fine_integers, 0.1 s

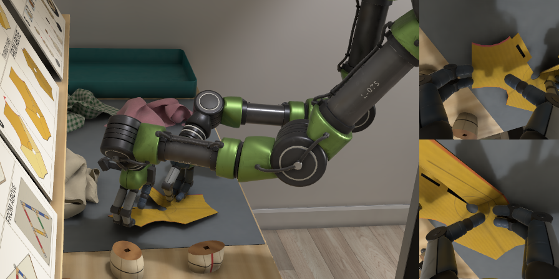R 512 -108 8, 23 24 -94, -37 -88 -31, 11, tips 0 -15 130, 12 14 130, -12 14 131. L 591 19 38, 3 -6 -100, -39 -92 4, 49, tips 0 33 129, 12 -32 131, -12 -33 130. Base. Camera 507 1333 828, -5 -91 -41, -100 2 6
51241,-10812,819,-27796,5890,-2539,1140,0,-1463,12970,1151,1390,13044,-1152,1383,13107,59122,1926,3766,30311,-6151,640,4857,0,3324,12943,1152,-3228,13058,-1151,-3259,13047,0,0,0

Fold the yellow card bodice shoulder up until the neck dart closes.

51151,-10877,249,-27710,5831,-2609,1651,0,-1485,12981,1152,1418,13059,-1151,2282,13507,59113,918,6252,30382,-6180,1294,4699,0,3348,12920,1151,-3163,13077,-1151,-3163,13077,16,-9,-1
